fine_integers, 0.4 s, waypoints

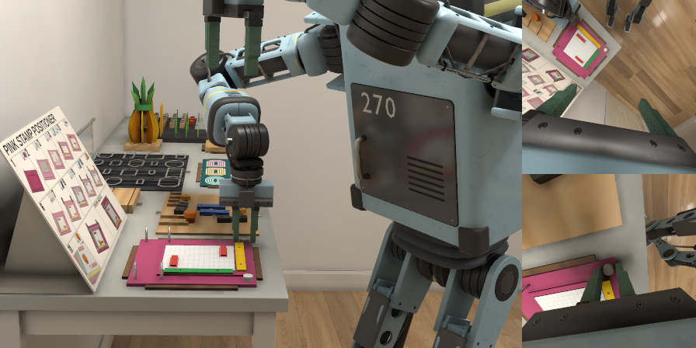R 265 -247 843, 0 0 -100, -87 50 0, 25. L 430 -43 1229, 0 0 -100, 0 100 0, 110. Base. Camera 979 879 1325, -54 -81 -25, -84 55 4
26508,-24733,84340,15771,-27165,81,2470,43007,-4330,122855,26,31409,-12,11000,0,0,0

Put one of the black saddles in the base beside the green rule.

26407,-25127,85401,15763,-27169,63,2470,43026,-4328,122816,23,31416,-13,11000,-7,4,-1
